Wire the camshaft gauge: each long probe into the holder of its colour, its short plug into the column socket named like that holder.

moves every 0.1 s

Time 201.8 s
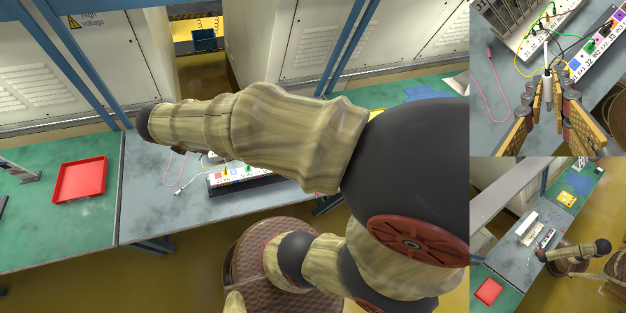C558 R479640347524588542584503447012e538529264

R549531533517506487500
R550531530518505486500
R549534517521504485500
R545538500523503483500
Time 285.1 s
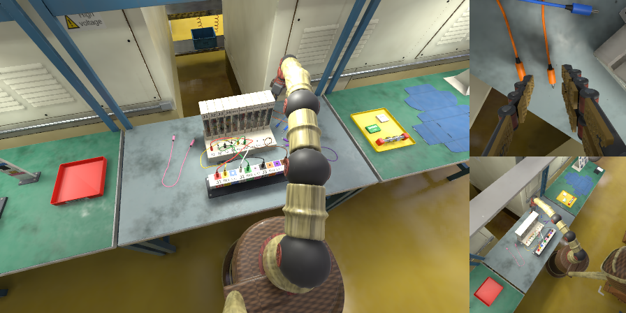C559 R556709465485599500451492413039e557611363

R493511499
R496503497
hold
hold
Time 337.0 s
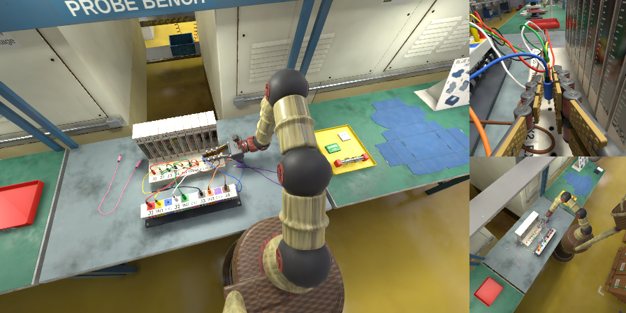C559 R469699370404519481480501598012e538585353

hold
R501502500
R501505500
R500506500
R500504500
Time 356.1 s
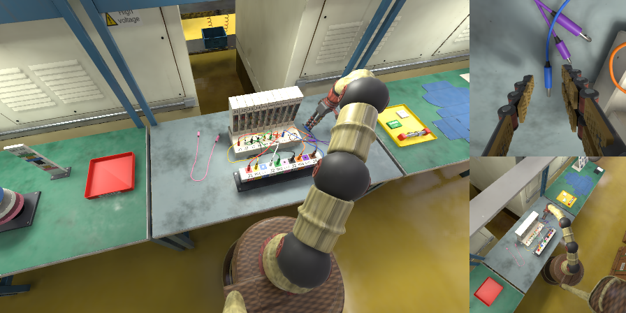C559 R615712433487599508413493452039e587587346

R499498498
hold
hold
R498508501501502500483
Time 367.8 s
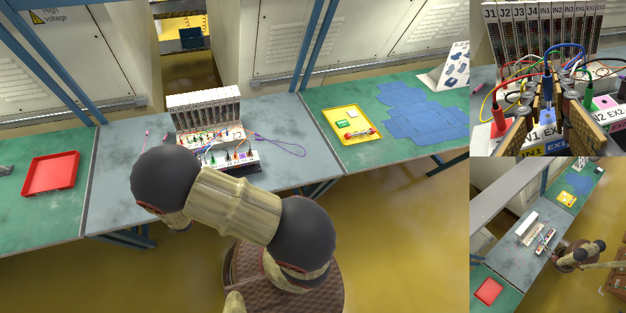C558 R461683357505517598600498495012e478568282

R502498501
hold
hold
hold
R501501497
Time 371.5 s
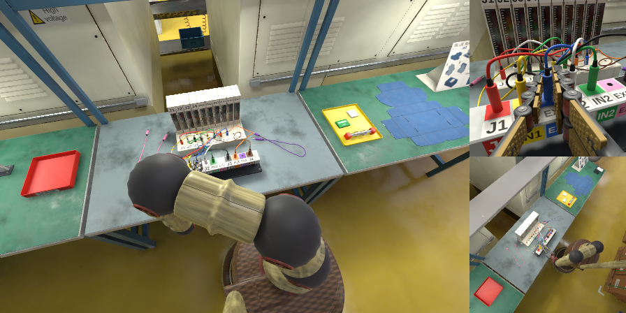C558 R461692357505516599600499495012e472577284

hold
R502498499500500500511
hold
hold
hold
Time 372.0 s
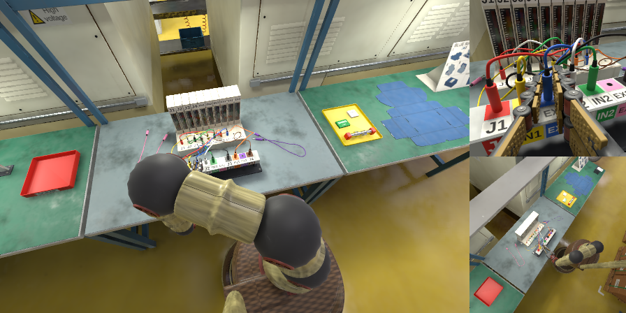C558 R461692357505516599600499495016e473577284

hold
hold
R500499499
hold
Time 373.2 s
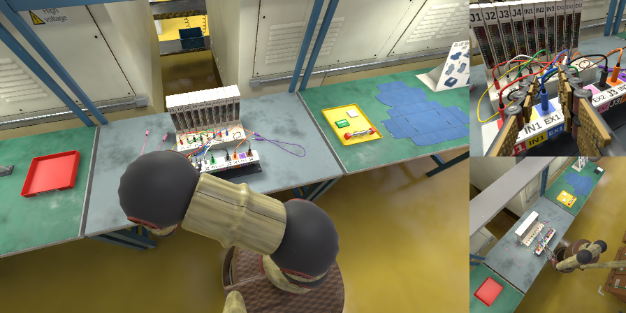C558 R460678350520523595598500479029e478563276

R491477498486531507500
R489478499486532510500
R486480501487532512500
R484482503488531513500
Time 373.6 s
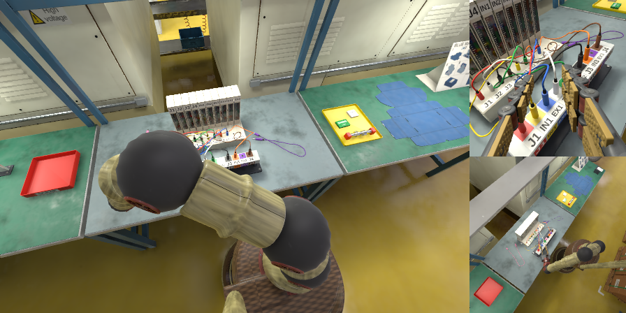C558 R455669350556547569577503436039e480556280

R480484506489531515500
R479486509490531516500
R477489512492531517500
R476492515494530518500
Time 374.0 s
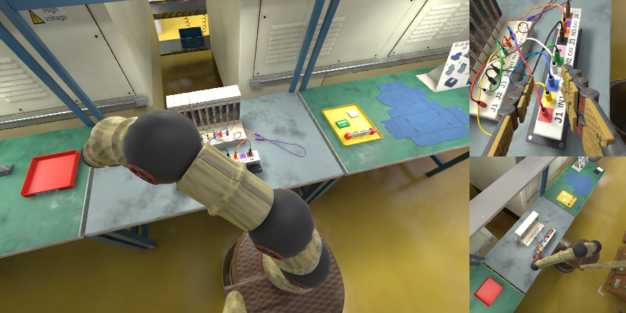C558 R447665352565565539547506412039e479557290

R474495518496530518500
R473497520498530518500
R472501524499531519500
R472504527500531519500
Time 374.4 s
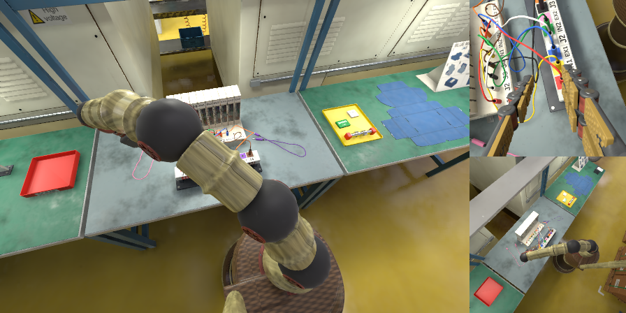C558 R435664360557582510504509400039e478563302

R472508531502530519500
R472511533504530518500
R472514535505531518500
R473517538506532517500
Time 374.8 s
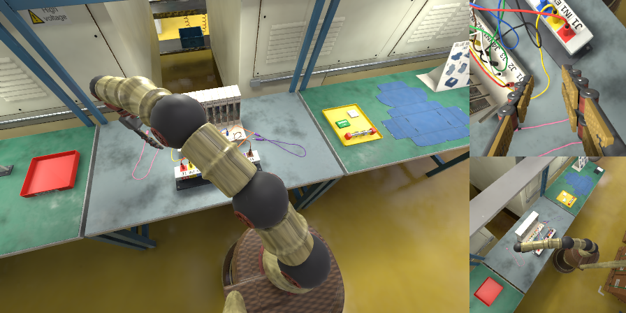C558 R422669375532594492455507411039e477572314

R475521540507532516500
R476525542508532515500
R478528542509532514500
R479530543509532513500
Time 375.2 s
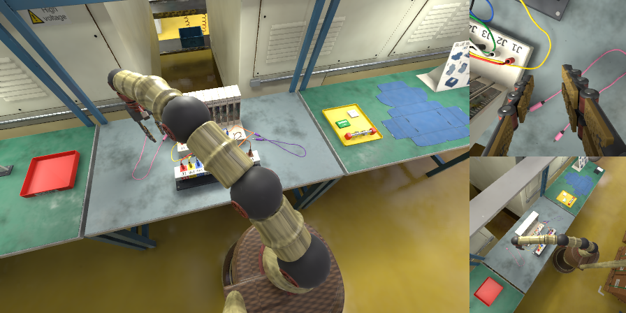C559 R411680391510599492420504440039e478582324

R482533542510533512500
R484536541510533510500
R487538538510534509500
R489539535510534507500
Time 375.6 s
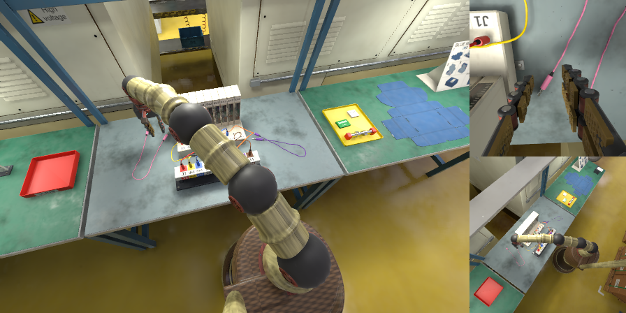C559 R405692406498600502403498476039e477593331

R492539528509533506500
R495538521507531504500
R498531514506526503500
R501523507504519501500
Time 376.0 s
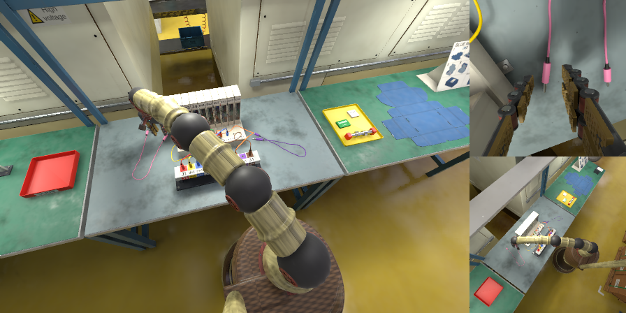C559 R402709415496599513402493521039e475605334

R502513502503512501500
hold
R502500499
hold
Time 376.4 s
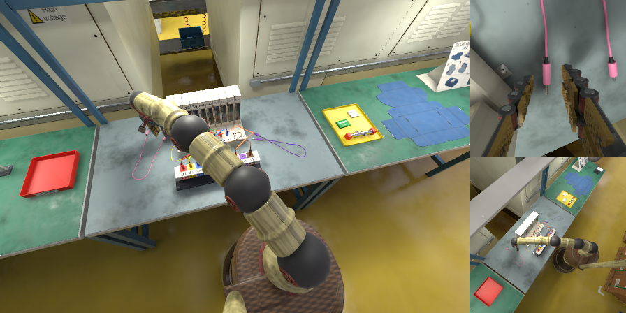C559 R402711416497599515404492528039e474607334

hold
hold
hold
R501507498500502500482
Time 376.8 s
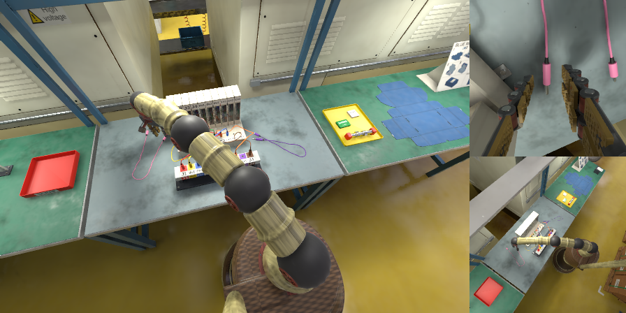C559 R402712416497599515404492528039e474607334

R501516498500505499500
R501521499
R501518501
R502513501
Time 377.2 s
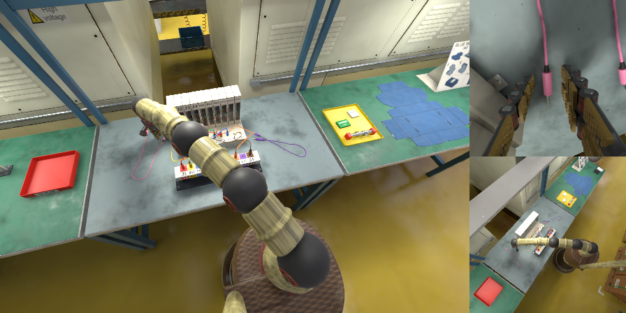C559 R401719416499599515405494532038e473614334

R503510500
R502505500
R502504499
R501501499
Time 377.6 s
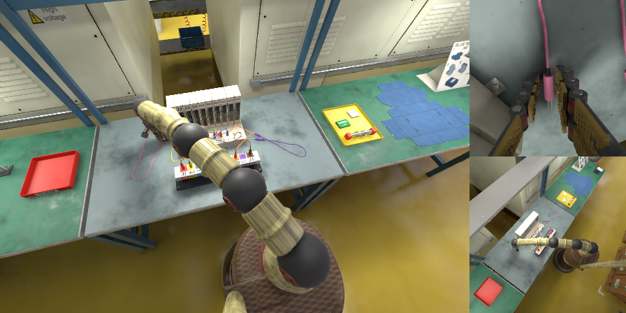C559 R401723417498599515405494532021e472617335

R501500499500500501486
hold
hold
hold
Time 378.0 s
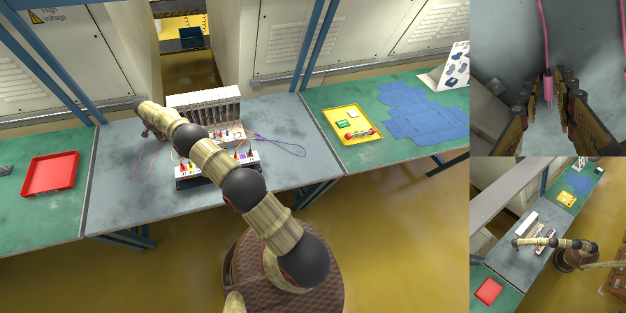C558 R401723417498599515405493532021e472618336

hold
hold
hold
hold
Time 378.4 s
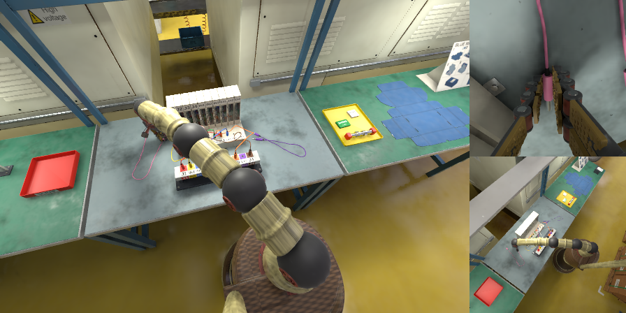C559 R401723417498599515405493532012e472618335

hold
hold
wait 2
R502496498
R502491498
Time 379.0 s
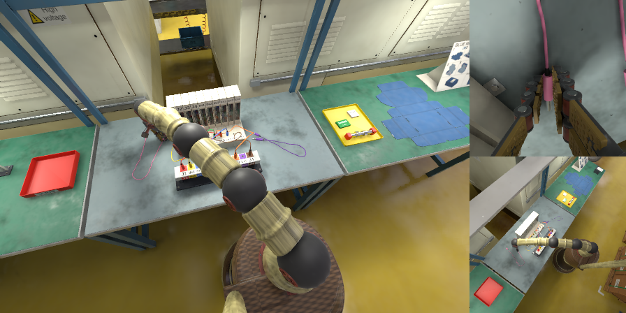C559 R401723417498599515405493532012e472617335

R502481499
R502471499500501500500
R501461498498508501500
R500453497495516502500
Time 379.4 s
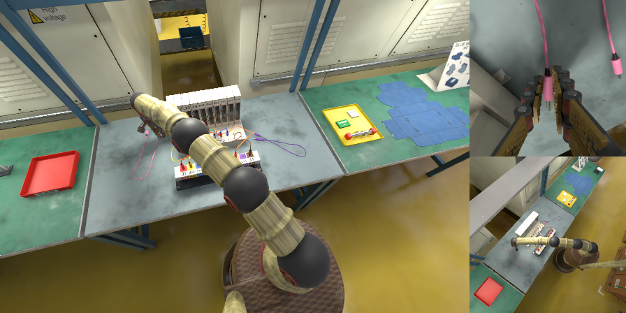C559 R401711417498599514408493538012e473611335

R498442498492523505500
R498435497490526507500
R498430497490527509500
R499429496491526510500
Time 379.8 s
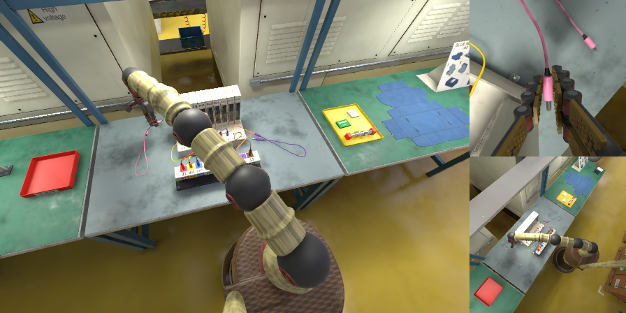C559 R399686416491600503428491569012e476604336

R498429495492524511500
R495430494493523512500
R493431492494522514500
R491432491494522515500
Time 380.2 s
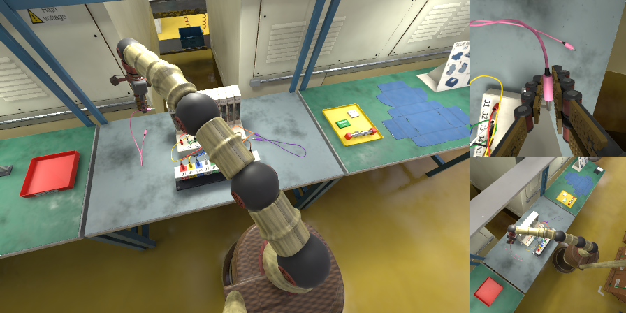C559 R396659414474597500455488589012e482588334

R489431490495521516500
R488432489495520517500
R488432489496520518500
R488432490496520519500
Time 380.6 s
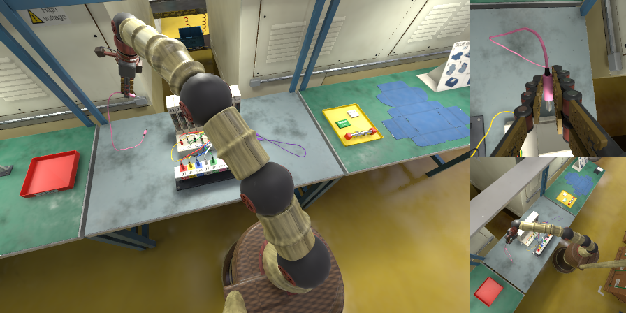C559 R391636411455589503482487598012e490570327

R487432490497519520500
R488437490497518520500
R490443493498518521500
R494450496499518521500
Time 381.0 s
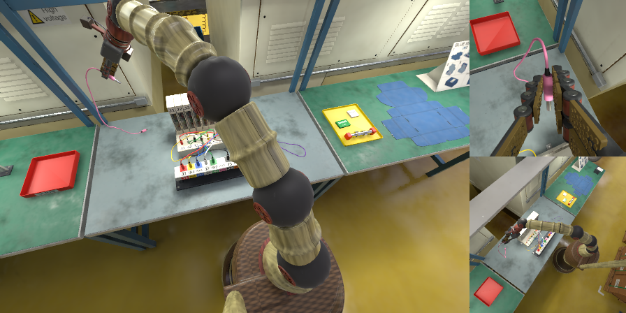C558 R385608408432572517515491598012e499554317

R498456498500517521500
R500459499501516520500
R501460500502516518500
R501461500503515517500
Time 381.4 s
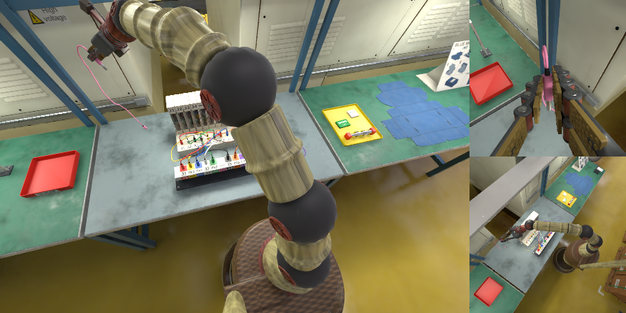C558 R384594408422554532536497593012e506545306

R501463500504514515500
R501468500505513513500
R502474500504511509500
R502482499503507506500
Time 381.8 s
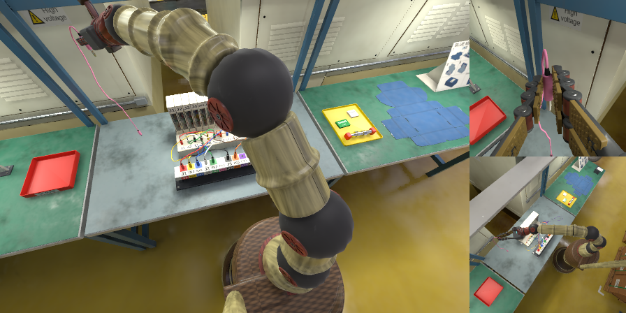C558 R384581409422537550554500584012e510541298

R502489499502504503500
R502495500
hold
hold
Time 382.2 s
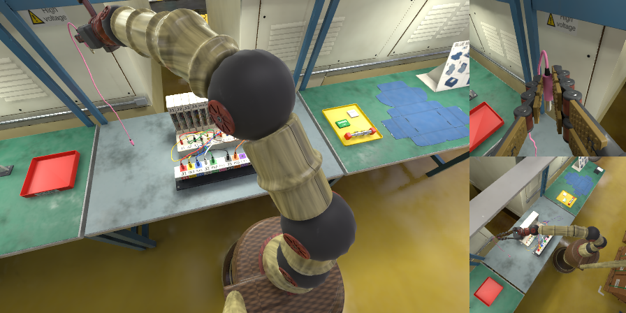C558 R384579409422535552556500583012e510540297

hold
hold
hold
R503498498
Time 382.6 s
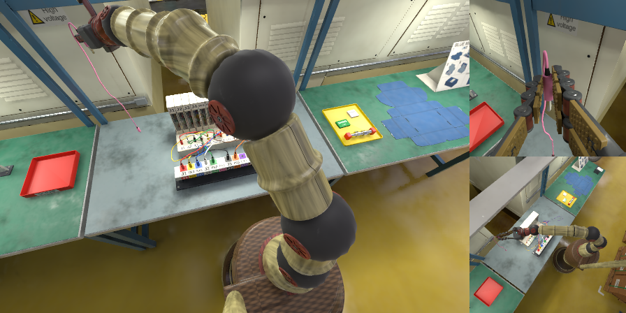C558 R384579409422535552556500583012e510540297

hold
hold
hold
hold
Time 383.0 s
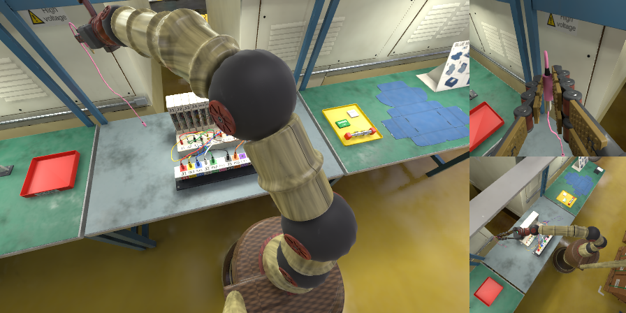C558 R384579409422535552556500583012e510540297

hold
hold
hold
hold
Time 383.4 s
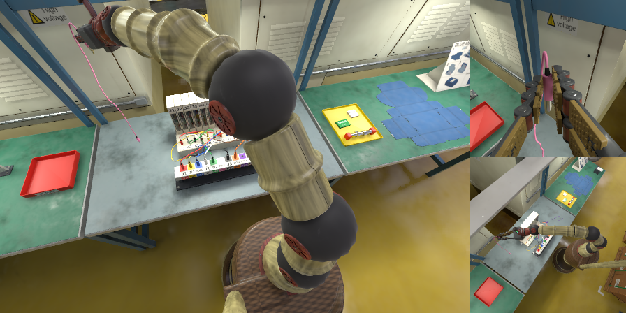C558 R384579409422535552556500583012e510540297

hold
hold
hold
hold
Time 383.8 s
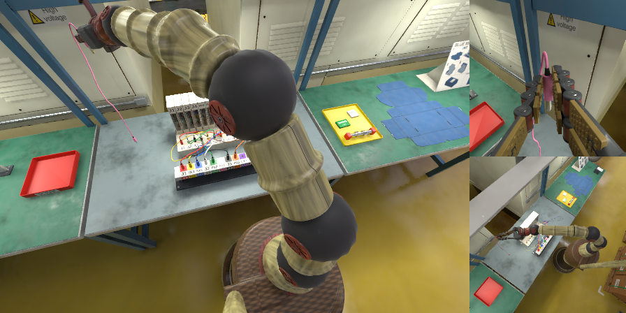C558 R384579409422535552556500583012e510540297

hold
hold
hold
hold
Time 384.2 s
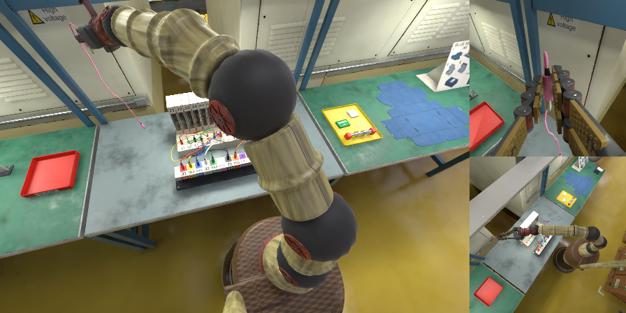C558 R384579409422535552556500583012e510540297

hold
hold
hold
hold
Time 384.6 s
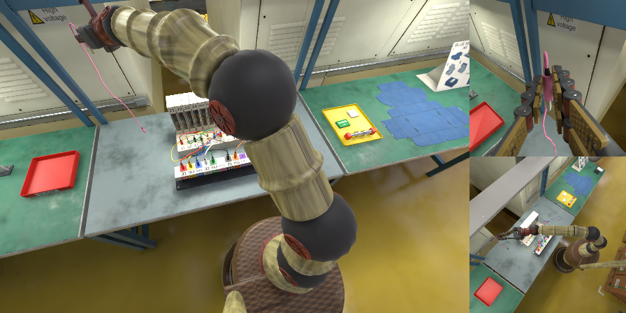C558 R384579409422535552556500583012e510540297

hold
hold
hold
hold
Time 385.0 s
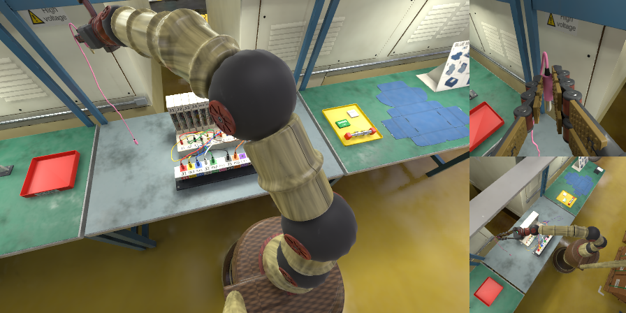C558 R384579409422535552556500583012e510540297

hold
hold
hold
hold
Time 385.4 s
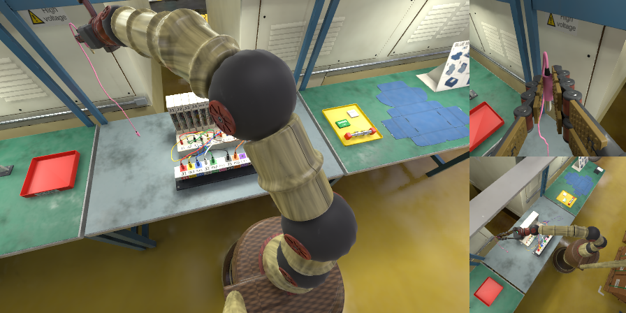C558 R384579409422535552556500583012e510540297

hold
hold
hold
hold
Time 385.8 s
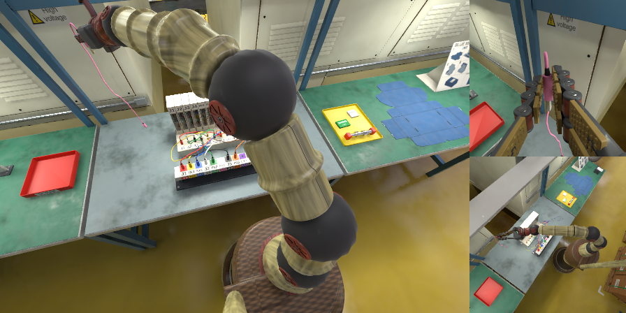C558 R384579409422535552556500583012e510540297

hold
hold
hold
hold
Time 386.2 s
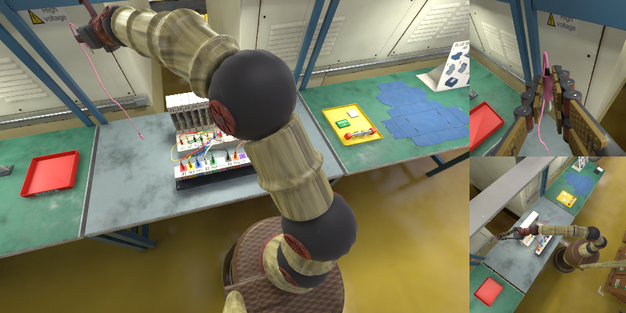C558 R384579409422535552556500583012e510540297

hold
hold
hold
hold
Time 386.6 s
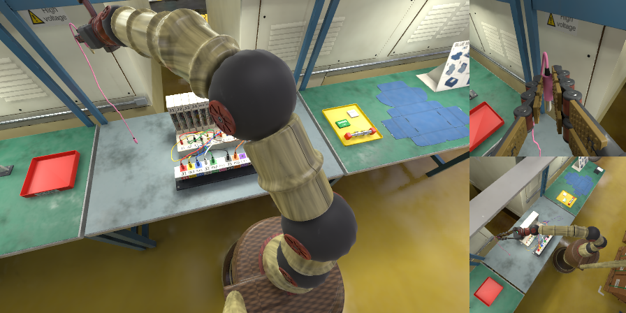C558 R384579409422535552556500583012e510540297

hold
hold
hold
hold
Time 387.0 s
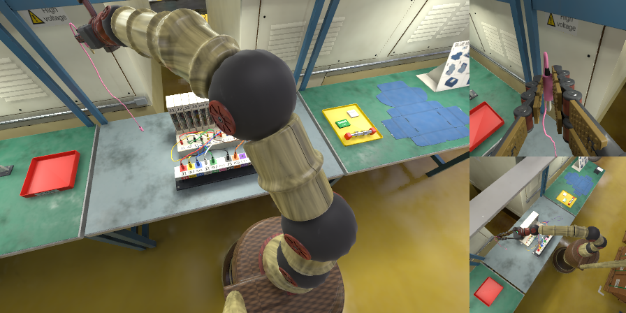C558 R384579409422535552556500583012e510540297

hold
hold
hold
hold
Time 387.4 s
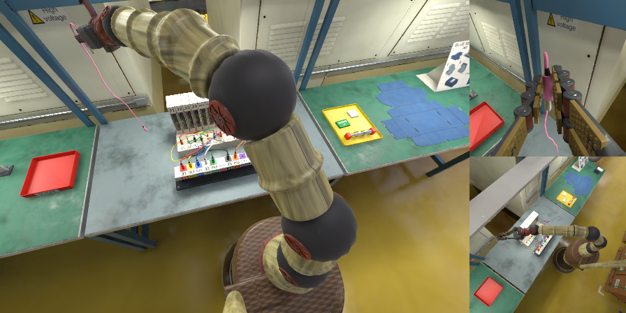C558 R384579409422535552556500583012e510540297

hold
hold
hold
hold
